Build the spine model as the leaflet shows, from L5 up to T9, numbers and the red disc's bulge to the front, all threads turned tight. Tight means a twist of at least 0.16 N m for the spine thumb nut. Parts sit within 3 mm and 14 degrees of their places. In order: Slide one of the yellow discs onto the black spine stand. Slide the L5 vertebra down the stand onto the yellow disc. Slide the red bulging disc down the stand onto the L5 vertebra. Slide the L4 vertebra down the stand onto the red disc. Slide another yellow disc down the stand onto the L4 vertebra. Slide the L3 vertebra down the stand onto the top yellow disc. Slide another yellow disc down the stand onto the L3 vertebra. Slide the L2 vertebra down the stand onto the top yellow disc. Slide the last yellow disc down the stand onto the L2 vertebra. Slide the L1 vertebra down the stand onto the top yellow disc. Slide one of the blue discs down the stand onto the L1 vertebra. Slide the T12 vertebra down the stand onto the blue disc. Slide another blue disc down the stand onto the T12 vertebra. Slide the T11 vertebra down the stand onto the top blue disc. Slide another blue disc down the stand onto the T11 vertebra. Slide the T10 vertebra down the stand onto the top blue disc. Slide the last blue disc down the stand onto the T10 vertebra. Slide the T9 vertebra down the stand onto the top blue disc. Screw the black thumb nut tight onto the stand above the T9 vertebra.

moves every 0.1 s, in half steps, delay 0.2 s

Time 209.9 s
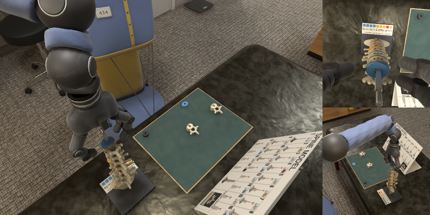C552 R461626321500600500573500568066t500455671i515543672m485542672e365517372

Rt500502499
Rt500499500
R490494516t500499501
R467488539
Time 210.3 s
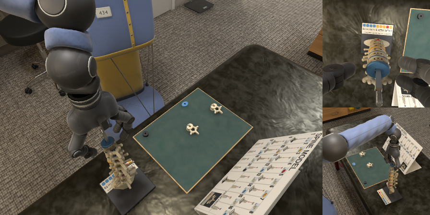C552 R461626321500600500573500568063t500457670i515543672m485542672e365517372

R454484564500498500500e439492519
R458488582500496500500e440492521
R490506584500494500500e469500508
R535526578502490501500e513508491
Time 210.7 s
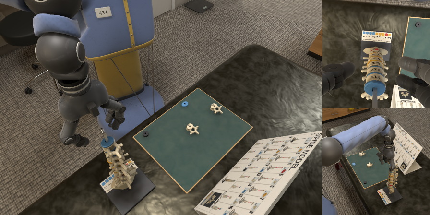C552 R453624333501600499572500569064t500456671i515543672m485542672e353515376

R566540569502488501500e545510479
R575544568502488501500e554512477
R573540569502488499500e556514478
R571542569502488499500e558516476
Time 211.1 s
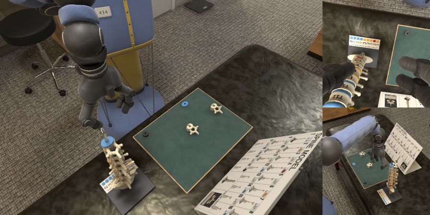C552 R464632348500600499566500575064t500456671i515543672m485542672e361515373

R574544565502488499500e565518474
R576548564501492498500e571522473
R575550559501494498500e573524476
R576550557e576526479
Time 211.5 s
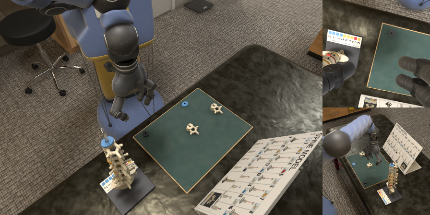C552 R480642362500600500560500580064t500456671i515543672m485542672e376518369

R576550556501496498500e580528480
R576550557501494496500e581530482
R576550557501494496500e585532485
R576552556501494498500e588536488
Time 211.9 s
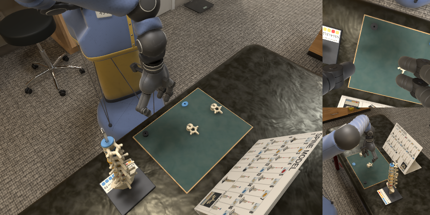C552 R496654374501600501557499582064t500456671i515543672m485542672e395523366

R576552556501496498500e591538493
R576550556501496498500e588538496
R576550557501494498500e589538499
R574550557501494498500e590540503
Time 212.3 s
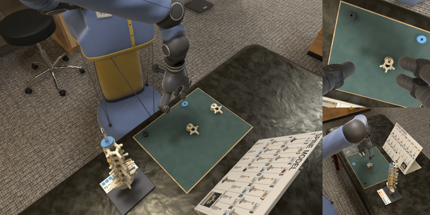C552 R513666386501600501554498584064t500456671i515543672m485542672e416530365

R574552555499496498500e589542507
R574552555499496498500e588544511
R576550557501494498500e589544515
R576550557501494498500e588546519
